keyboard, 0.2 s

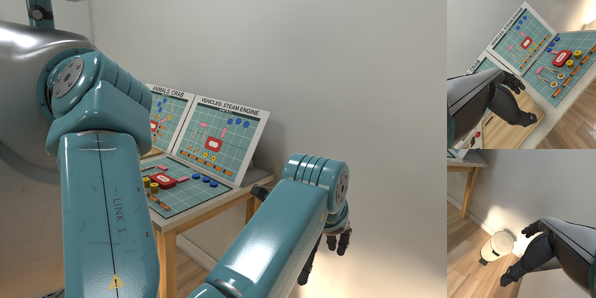R 188 357 422, 0 100 0, 71 0 70, 96, tips 15 -12 123, 21 106 124, 4 106 125. L -459 297 1031, 0 100 0, -83 0 -56, 60, tips 15 -9 124, 24 -84 125, 6 -84 125. Base. Camera 1242, 2 34 94, 100 -4 0

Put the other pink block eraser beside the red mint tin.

L> a5 r3 w1 q1
